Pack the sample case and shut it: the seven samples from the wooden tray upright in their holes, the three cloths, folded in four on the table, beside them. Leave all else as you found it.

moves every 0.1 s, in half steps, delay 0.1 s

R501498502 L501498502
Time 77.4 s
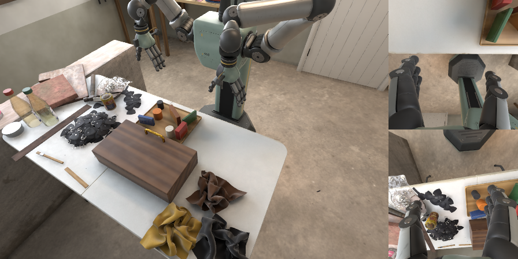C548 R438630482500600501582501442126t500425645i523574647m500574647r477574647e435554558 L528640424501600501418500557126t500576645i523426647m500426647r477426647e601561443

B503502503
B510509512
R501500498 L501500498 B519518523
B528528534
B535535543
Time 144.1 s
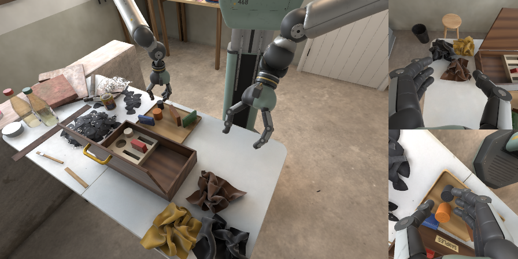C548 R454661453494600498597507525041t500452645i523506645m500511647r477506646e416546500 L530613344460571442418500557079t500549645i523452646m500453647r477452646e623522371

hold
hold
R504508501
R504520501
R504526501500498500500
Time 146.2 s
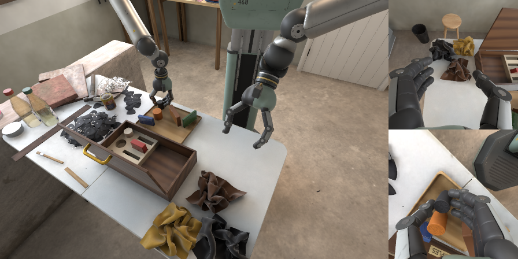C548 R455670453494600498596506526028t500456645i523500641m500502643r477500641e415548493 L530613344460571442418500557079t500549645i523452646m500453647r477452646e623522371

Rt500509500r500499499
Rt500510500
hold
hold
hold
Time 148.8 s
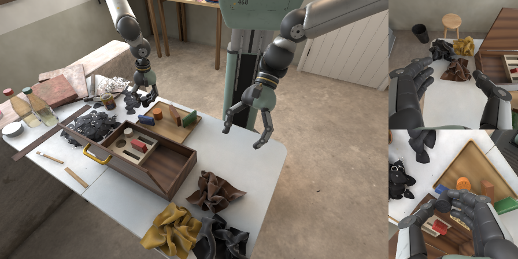C548 R441647430492600497596508528027t500458646i523499640m500504644r477499640e414545491 L530613344460571442418500557079t500549645i523452646m500453647r477452646e623522371

R458496431498498501500
R458498431497498503500
R458498431e501500442
R458498431e502496438
R458498431499500502500
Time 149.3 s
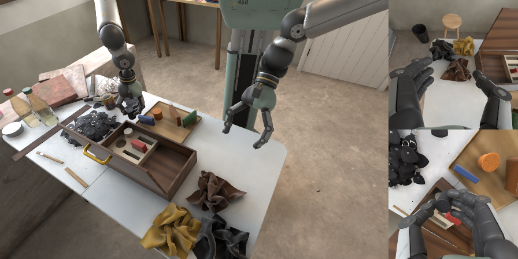C548 R429646411491600497595509529027t500458646i523499640m500504644r477499640e414545477 L530613344460571442418500557079t500549645i523452646m500453647r477452646e623522371

R458498431499498502500
R458500431
R458502431
R460504432497500503500
R461510434
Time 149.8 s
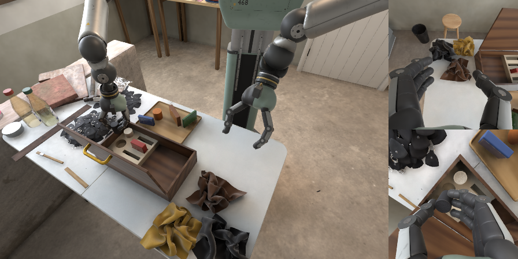C548 R417647391491600497595510529027t500458646i523499640m500504644r477499640e416546461 L530613344460571442418500557079t500549645i523452646m500453647r477452646e623522371

R467526444499498504500
R476542455
R485542474
R492536491
R498526499
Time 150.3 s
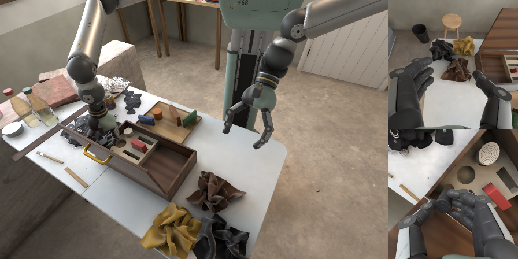C548 R409655377489599496595511530027t500458646i523499640m500504644r477499640e421550446 L530613344460571442418500557079t500549645i523452646m500453647r477452646e623522371

R501520502
R503510503
hold
hold
R502496501
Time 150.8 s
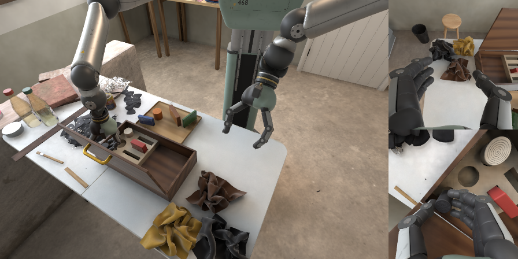C548 R408660377489599496595512530027t500458646i523499640m500504644r477499640e422553445 L530613344460571442418500557079t500549645i523452646m500453647r477452646e623522371

R502498501
R501506502
R501514502
R501514502e507502483
R502508501e507502485
R502504501
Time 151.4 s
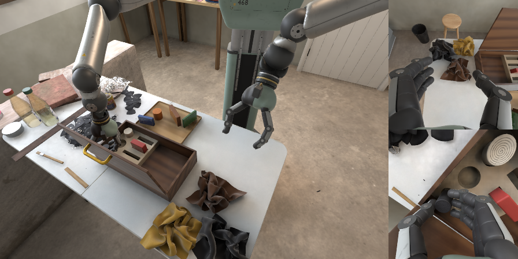C548 R408663377489599496595512530027t500458646i523499640m500504644r477499640e423553444 L530613344460571442418500557079t500549645i523452646m500453647r477452646e623522371

R503506503
R503508503
R502508501
R502508501
R504508501
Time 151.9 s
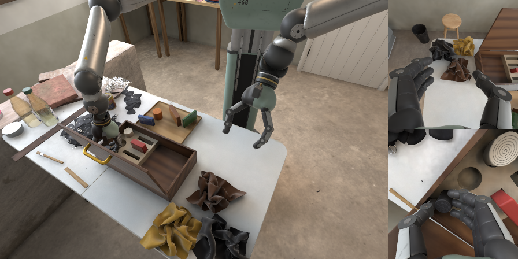C548 R408665377489599495595512530027t500459646i523499640m500504644r477499640e423554443 L530613344460571442418500557079t500549645i523452646m500453647r477452646e623522371

R503506503
R501504502
hold
hold
hold
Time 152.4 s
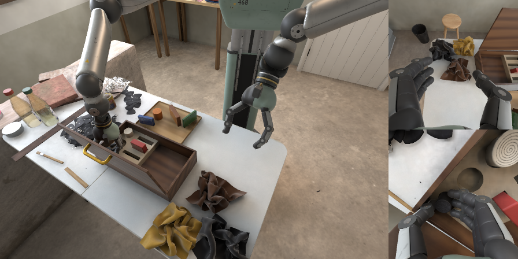C548 R408668377489599495595512530027t500459646i523499640m500504644r477499640e424556443 L530613344460571442418500557079t500549645i523452646m500453647r477452646e623522371

Rt500494500i500504503m500507503r500505503
Rt500491500
Rt500489499m500508503
Rt500489498i500503502m500506501r500503502
Rt500493498i500503502m500502500r500503502
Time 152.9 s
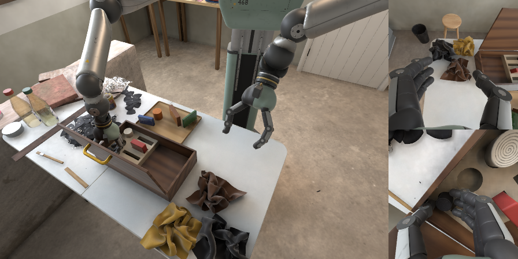C548 R408668377489599495595512530038t500454646i523503643m500510646r477503643e424556443 L530613344460571442418500557079t500549645i523452646m500453647r477452646e623522371

Rt500497499i500503502m500499500
R500496500500500500500t500503500r500502502
Rt500508501i500502502m500499500r500502502
Rt500509501m500499499
Rt500509501i500502501
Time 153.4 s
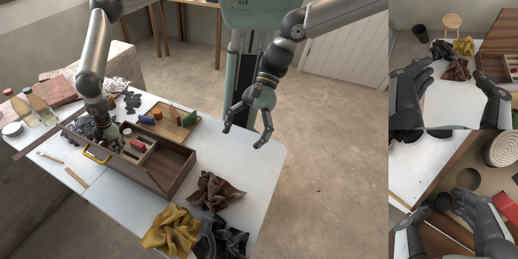C548 R408668377489599496595512530041t500452645i523506645m500511647r477507646e424556443 L530613344460571442418500557079t500549645i523452646m500453647r477452646e623522371

Rt500503500
Rm500501501
Rt500499499
Rt500498499
R503494503t500498499
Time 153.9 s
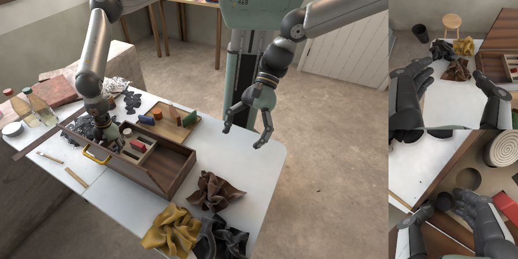C548 R408668377489599495595512530036t500457645i523508646m500511647r477508647e424555443 L530613344460571442418500557079t500549645i523452646m500453647r477452646e623522371

R503488503
R504478501t500500501
R504470501t500501501
R505460504
R507456504t500502500
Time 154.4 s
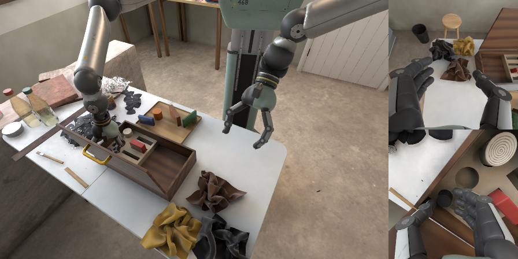C548 R409664377489599495595512530038t500455645i523508646m500511647r477508647e423554444 L530613344460571442418500557079t500549645i523452646m500453647r477452646e623522371

R507466504
hold
hold
hold
R520478525501500498500t500508500i500506501m500507500r500507500
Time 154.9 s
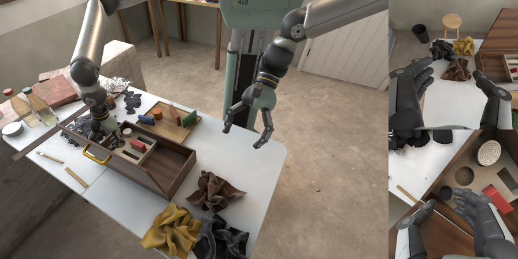C548 R409658377489599495595512530037t500457645i523508646m500511647r477508647e422551446 L530613344460571442418500557079t500549645i523452646m500453647r477452646e623522371

R537460551501498496500t500512500i500520501m500516500r500519500
R545460566501498496500t500507500i500518500m500520500
R546474568t500500499i500520500m500518500r500520500
R546486568501500496500t500497500i500515500m500513500r500516500
R548492569504498495500r500511500
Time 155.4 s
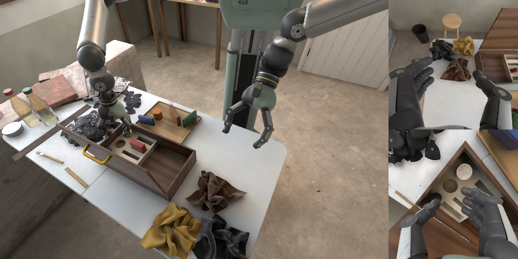C548 R418651390491600496595510531047t500465645i523526647m500529647r477526647e417547459 L530613344460571442418500557079t500549645i523452646m500453647r477452646e623522371

R548494569e491490543
R548496569501498496500t500499500
R548498571501498496500
R547500573502498494500
R548502571
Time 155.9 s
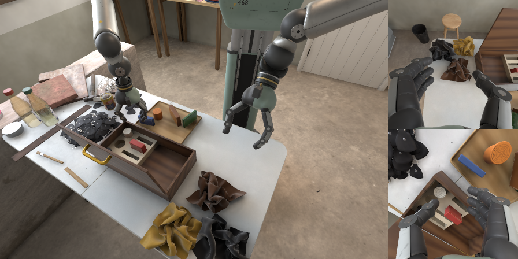C548 R430650409495600498594506533056t500462645i523536647m500536647r477536647e414546474 L530613344460571442418500557079t500549645i523452646m500453647r477452646e623522371

R546506568503500497500
R546514568503500497500
R545522566502498494500
R542536561
R537544551501498496500
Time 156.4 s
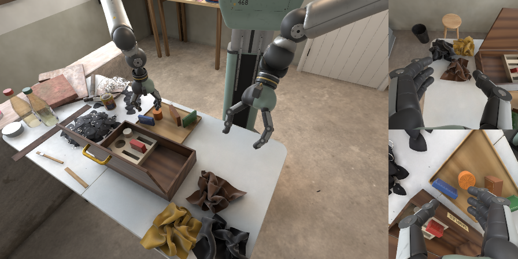C548 R442653427499600499594502534057t500462645i523536647m500536647r477536647e414546486 L530613344460571442418500557079t500549645i523452646m500453647r477452646e623522371

R522530532
hold
hold
hold
R504510501
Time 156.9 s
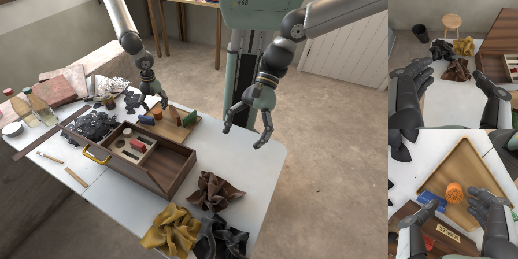C548 R447660434500600500594500535057t500462645i523536647m500536647r477536647e414547488 L530613344460571442418500557079t500549645i523452646m500453647r477452646e623522371

R506522500
R506528500502500501500
R506528500
R506526500
R506524502
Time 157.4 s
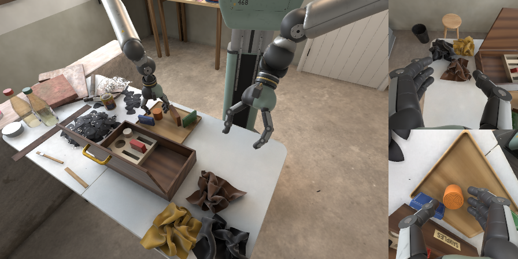C548 R448666434500600501594500534057t500462645i523536647m500536647r477536647e414550484 L530613344460571442418500557079t500549645i523452646m500453647r477452646e623522371

R504514501
hold
hold
hold
Rt500504500i500496500m500496500r500496500
Rt500505500i500495500m500495500r500495500
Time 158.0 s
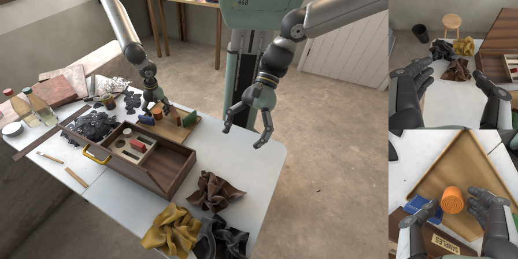C548 R448669434500600500594500535056t500462645i523536647m500536647r477536647e414551482 L530613344460571442418500557079t500549645i523452646m500453647r477452646e623522371

Rt500505500i500494500m500495500r500495500
Rt500505500i500494500m500494500r500495500
Rt500505500i500494500m500494500r500495500
Rt500505500i500494500m500494500r500495500
Rt500505500i500494500m500494500r500495500
